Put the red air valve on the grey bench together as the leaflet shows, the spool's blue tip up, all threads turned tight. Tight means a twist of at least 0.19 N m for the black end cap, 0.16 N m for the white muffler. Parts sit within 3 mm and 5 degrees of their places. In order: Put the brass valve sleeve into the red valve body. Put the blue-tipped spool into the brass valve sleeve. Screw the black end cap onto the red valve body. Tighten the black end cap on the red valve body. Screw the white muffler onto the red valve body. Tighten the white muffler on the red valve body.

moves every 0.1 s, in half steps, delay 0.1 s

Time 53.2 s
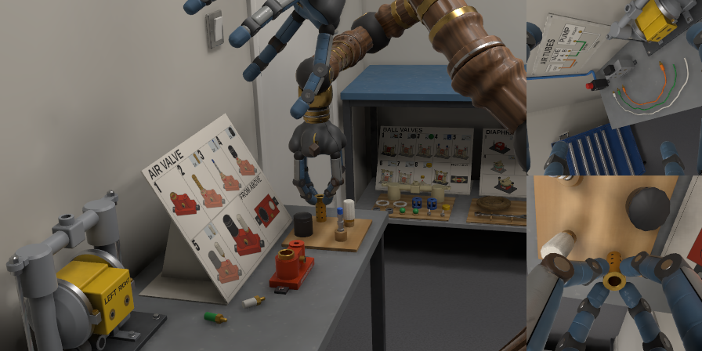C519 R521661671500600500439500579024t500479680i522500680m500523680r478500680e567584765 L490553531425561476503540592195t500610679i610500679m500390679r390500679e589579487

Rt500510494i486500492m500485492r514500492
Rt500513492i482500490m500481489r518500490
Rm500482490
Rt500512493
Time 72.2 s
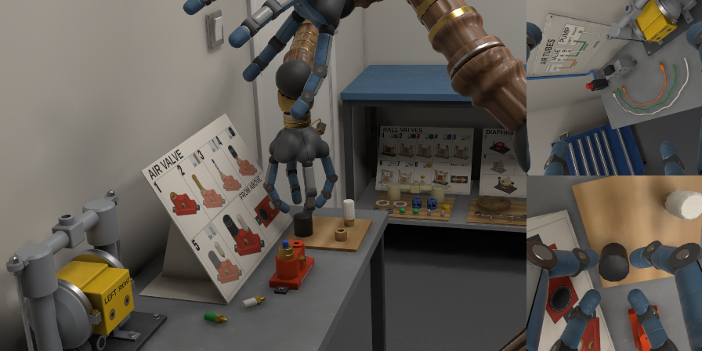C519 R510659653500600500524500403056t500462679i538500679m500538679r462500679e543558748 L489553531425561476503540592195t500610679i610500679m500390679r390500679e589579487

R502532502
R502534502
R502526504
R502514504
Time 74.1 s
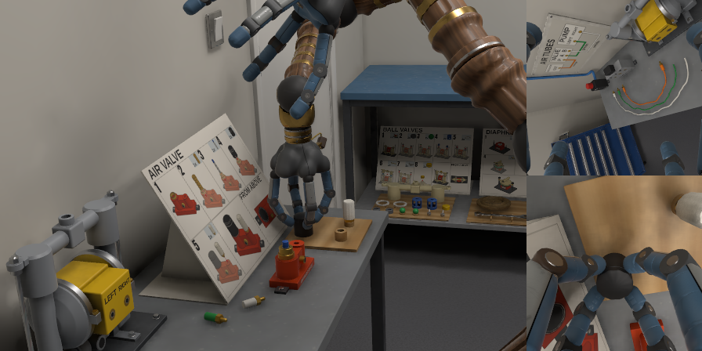C519 R510667654500600500524500403037t500473679i528500679m500530679r471500679e544563747 L489553531425562476503540592195t500610679i610500679m500390679r390500679e589579487

R502472500m500483492e492480497
R500456496500488500500
R499442490500472500500
R498440482502458500500t500512494i482500492m500482492r515499493
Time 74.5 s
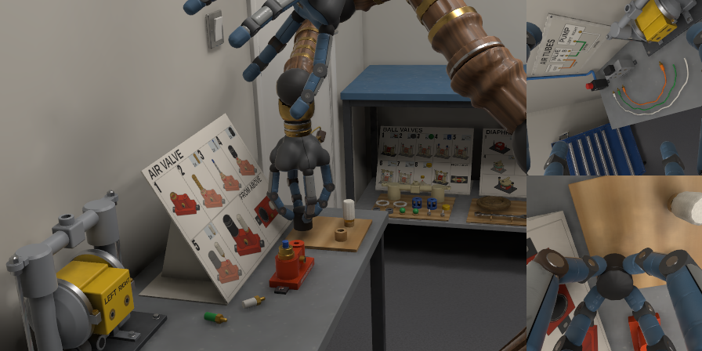C519 R510662653500600500528500404036t500474679i527500679m500530679r471500678e543559747 L489553531425562476503540592195t500610679i610500679m500390679r390500679e589580487

R497446474502448500500t500514493i480500490m500480490r518499491
R496454464500440500500t500515492i478500488m500478489r520499490e478462466
R493462457500434500500t500516492i477500488m500477489e477466460
R490470449500426500500r521500490e476476448
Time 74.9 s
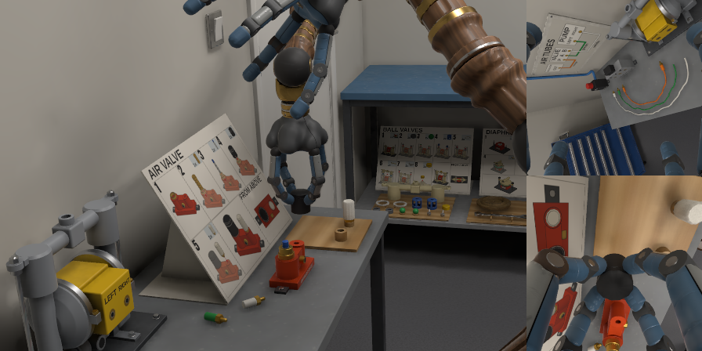C519 R509650647500600500562500422036t500474679i527500679m500529679r471500678e539550743 L489553531425562476503540592195t500610679i610500679m500390679r390500679e589579487

R491480441500416498500e475480439
R489486437500410500500e476484432
R488492435498408500500e480494434
R490496435498408500500e484500435
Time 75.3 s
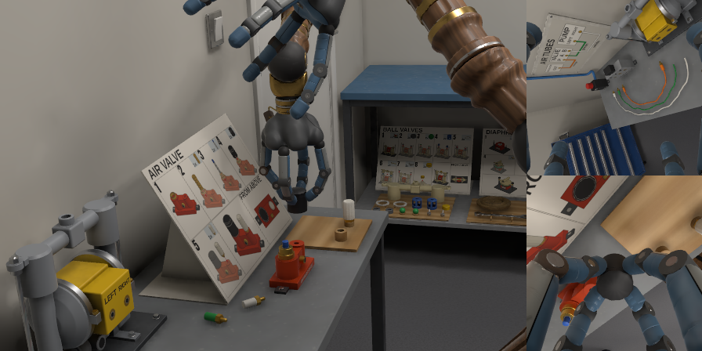C519 R506646634500600501596500474036t500474679i527500679m500529679r472500678e533545730 L489553531425562476503540592195t500610679i610500679m500390679r390500679e589579487

R488498435498408502500e486502433
R488498433498408502500e488500429
R490498431500410500500e489500423
R487500427500412500500e493504420
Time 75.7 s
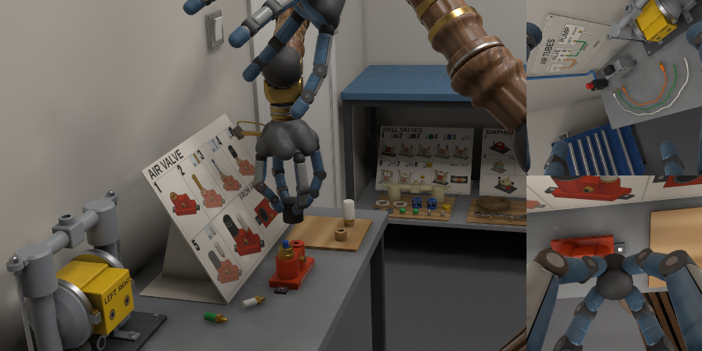C519 R503646619500600500590499543036t500474679i527500679m500529679r472501678e530544715 L489553531425562476503540592195t500610679i610500679m500390679r390500679e589579487

R487504423498418502500e497512420
R488508429498432502500e499510422
R492514451498456502500
R497514474498478502500
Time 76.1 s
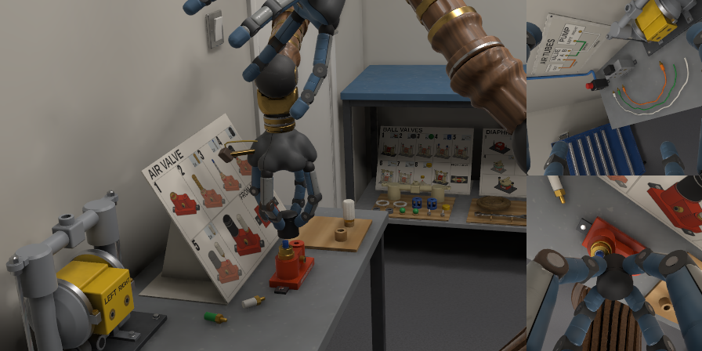C519 R500647602501600501549499587036t500474679i527500679m500529679r472501678e529545697 L489553531425562476503540592195t500610679i610500679m500390679r390500679e589579487

R501508492
Rt500512494i482499491m501481491r517499492
Rt500510495i484499492m501483492r514499493
hold
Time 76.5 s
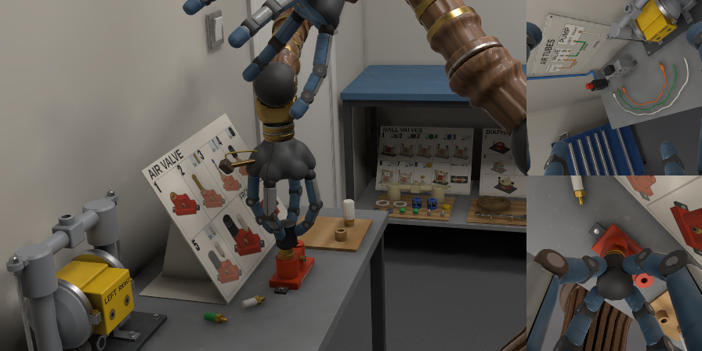C519 R499649598500600500540500592036t500474679i527500679m500530679r472501678e529547693 L489553531425562476503540592195t500610679i610500679m500390679r390500679e588579487

Rt500511495i484500492
R500502500
R498504500
R500506500
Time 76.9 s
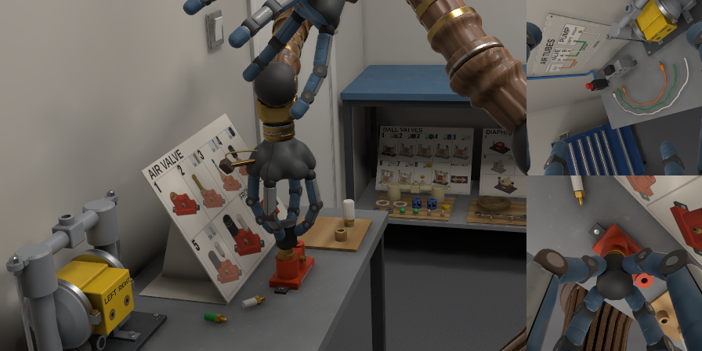C519 R499649598500600500540500592036t500474679i527500679m500529679r471500678e529547693 L489553531425562476503540592195t500610679i610500679m500390679r390500679e589579487

R502506502
R504506502
R502506502
R502508502
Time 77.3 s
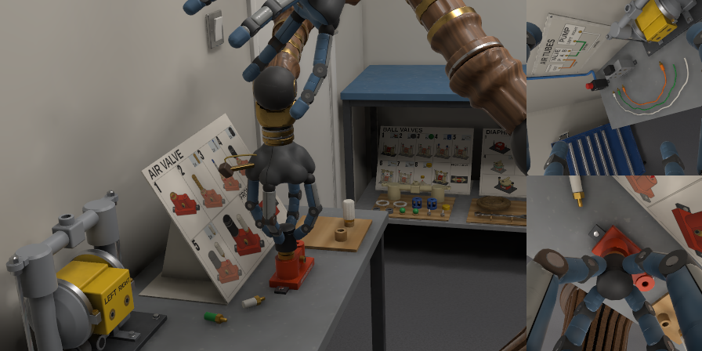C519 R499651598500600500540500592036t500474679i527500679m500529679r471500678e529548693 L489553531425562476503540592195t500610679i610500679m500390679r390500679e589579487

R502508502
R502506502
R502506502
R502508502
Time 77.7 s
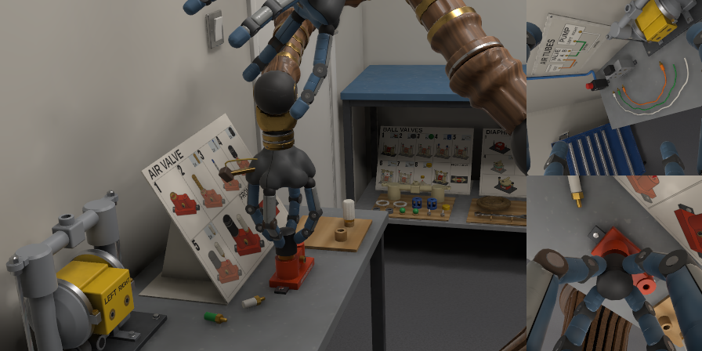C519 R499653598500600500540500592036t500474679i527500679m500529679r471500678e530549692 L489553531425562476503540592195t500610679i610500679m500390679r390500679e589579487

R502506502
hold
Rt500512494i482501491m500482491r516500492
Rt500513494i481501491m500481491r517500492
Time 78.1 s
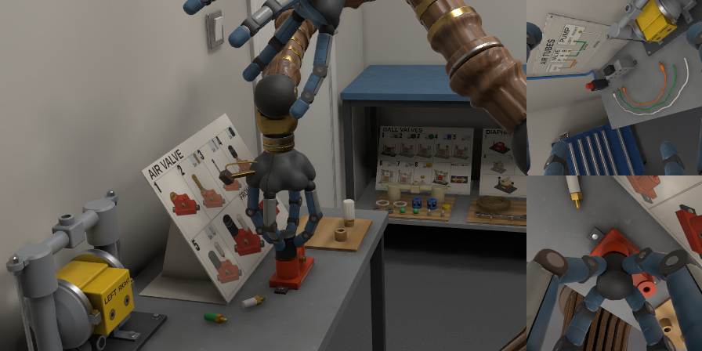C519 R499655598500600500540500592036t500474679i527500679m500529679r471500678e530550692 L489553531425561476503540592195t500610679i610500679m500390679r390500679e589579487

Rt500515492i479501489m500478489r519500490
R502500502500512500500i477500488m500477488r520499489
R502500502500548500500t500515492e501502492
R504500502498580500500r520499490
R504500502498592500500e502510496
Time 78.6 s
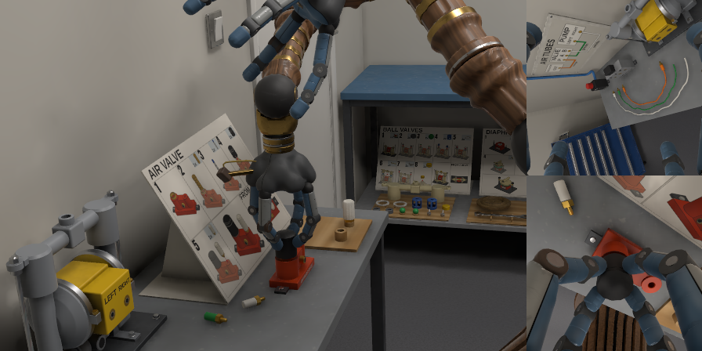C519 R499655598499600501561500579035t500474679i527500679m501529678r472501678e530550692 L489553531425562476503540592195t500610679i610500679m500390679r390500679e589579487

R504500502498594498500
R504500502498594498500e502512496
R504500502500594500500
R504500502500594500500
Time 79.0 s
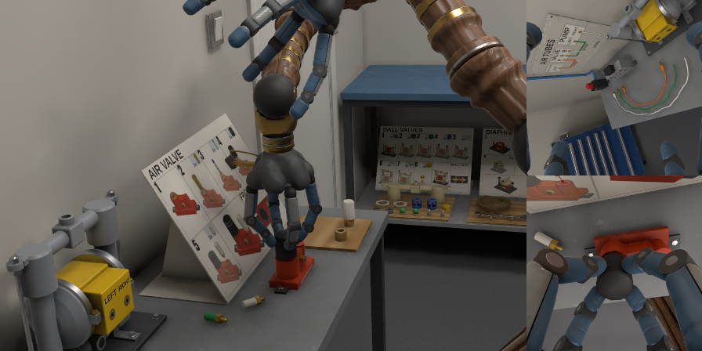C519 R499655598500600500598500519035t500474679i527499679m501529678r472501678e530551693 L489553531425561476503540592195t500610679i610500679m500390679r390500679e589579487

R506500499498594500500e502514496
R506500499498596500500e508540503
R506500499498596500500i477502488m499478489e521588510
R504500500498598500500e533616506
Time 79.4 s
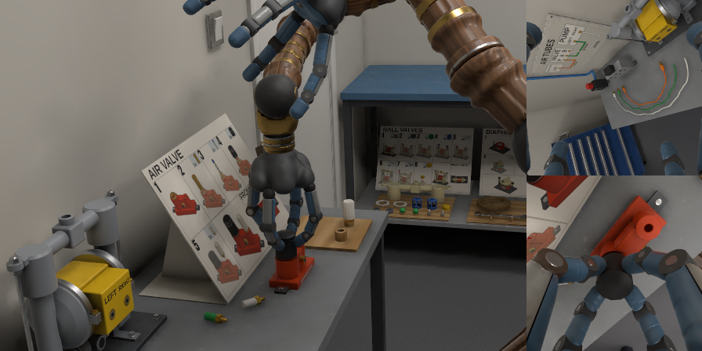C519 R499655598500600500586500449035t500473679i527499679m501528678r472500678e531556694 L489553531425562476503540592195t500610679i610500679m500390679r390500679e589579487

R504500500500598500500e536604498
R504500500500596500500
R504500500498596502500
R502500500498596502500
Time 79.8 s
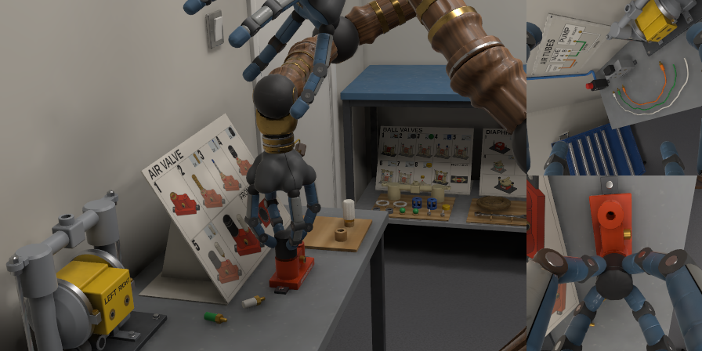C519 R499655598500600501528500404035t500473679i527499679m501528678r472500678e537576695 L489553531425562476503540592195t500610679i610500679m500390679r390500679e589579487

R502500500500598500500e513524488
R502500500500598500500
R502500500500598502500
R502500500500600502500e513526490
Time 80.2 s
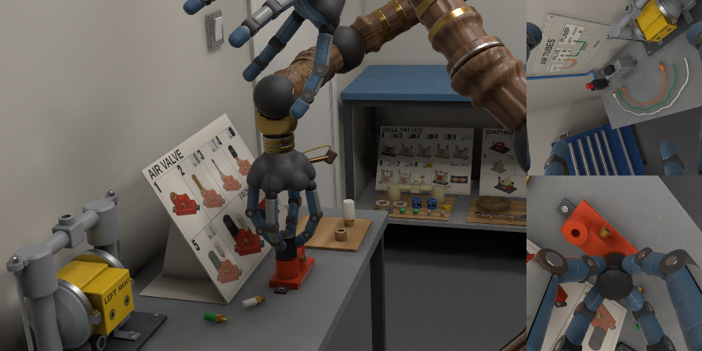C519 R500655598501600500455501411035t500473679i527499679m500528678r472500678e540582694 L489553531425562476503540592195t500610679i610500679m500390679r390500679e589579487

R502500500500600502500
R500500500500598502500
R500500502498598502500e515524488
R500500502498598502500
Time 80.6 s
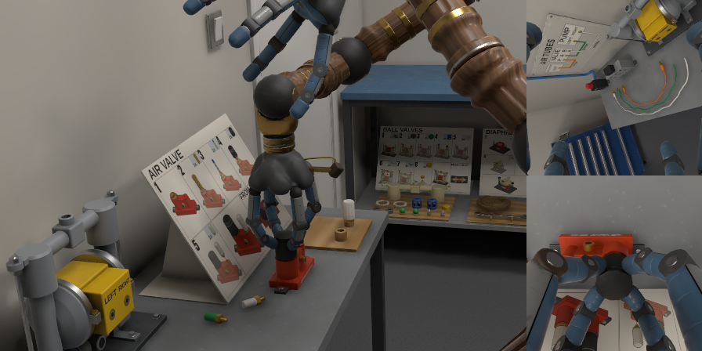C519 R500655598500600500406500466035t500473679i527499679m500528678r471500678e543588693 L489553531425562476503540592195t500610679i610500679m500390679r390500679e589579487

R500500502500598500500
R500500502500600500500
R502500502500600502500
R502500502500598502500
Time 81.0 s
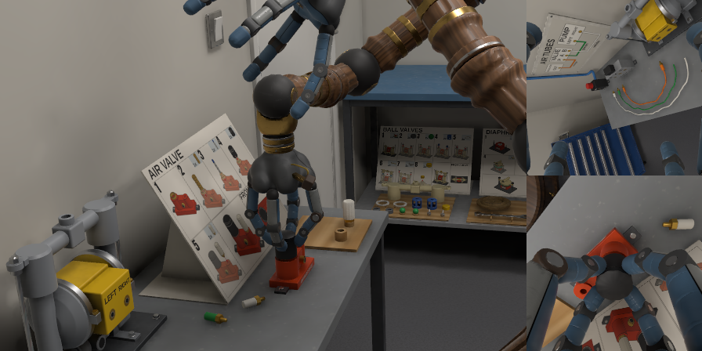C519 R499655598500600499409501541035t500474679i527499679m500529678r472500678e548595690 L489553531425562476503540592195t500610679i610500679m500390679r390500679e589579487

R502500502502600500500
R502500502502602500500e519522476
R502500504500602502500
R504500504500602502500e520520480
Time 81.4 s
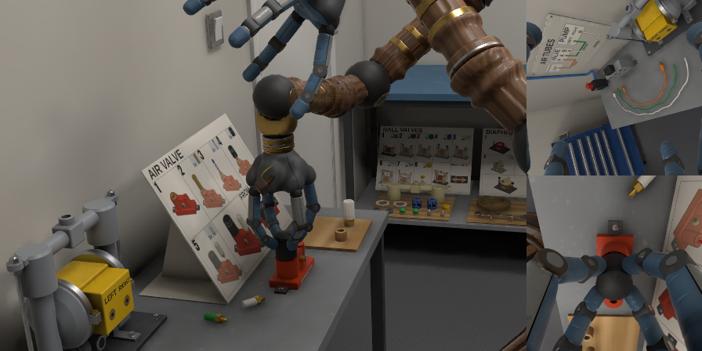C519 R499655598500600500464500593035t500474679i527499679m500529678r472500678e553601686 L489553531425562476503540592195t500610679i610500679m500390679r390500679e589579487

R504500502500604500500
R504500502500598500500
R504500502500570500500i477502488m499479490r520498490e523520469
R504498500500542500500e533524458
